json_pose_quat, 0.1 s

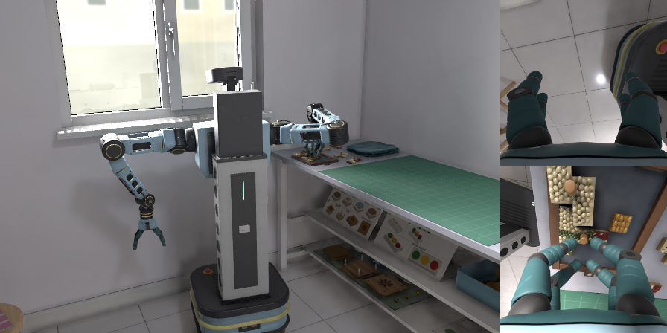R 194 -467 798, 0 0 -100, 33 -94 0, 17, tips 19 -16 131, 19 17 131, -19 12 130, -19 -10 131. L 100 394 458, 0 0 -100, 0 -100 0, 112, tips 19 66 131, 19 -66 131, -19 -66 131, -19 66 131. Base. Camera -1837 407 1365, 93 -24 -28, -26 -97 -2
{"right": {"position": [0.194, -0.467, 0.798], "rotation": [0.000, -0.986, -0.168, 0.000], "gripper": 0.017, "thumb": [0.019, -0.016, 0.131], "index": [0.019, 0.017, 0.131], "middle": [-0.019, 0.012, 0.130], "ring": [-0.019, -0.010, 0.131]}, "left": {"position": [0.100, 0.394, 0.458], "rotation": [0.000, 1.000, 0.000, 0.000], "gripper": 0.112, "thumb": [0.019, 0.066, 0.131], "index": [0.019, -0.066, 0.131], "middle": [-0.019, -0.066, 0.131], "ring": [-0.019, 0.066, 0.131]}, "base": [0.000, 0.000, 0.000]}

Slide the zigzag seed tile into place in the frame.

{"right": {"position": [0.199, -0.464, 0.820], "rotation": [0.000, -0.984, -0.177, 0.005], "gripper": 0.031, "thumb": [0.019, -0.023, 0.131], "index": [0.019, 0.024, 0.131], "middle": [-0.019, 0.023, 0.130], "ring": [-0.019, -0.023, 0.131]}, "left": {"position": [0.101, 0.394, 0.458]}}
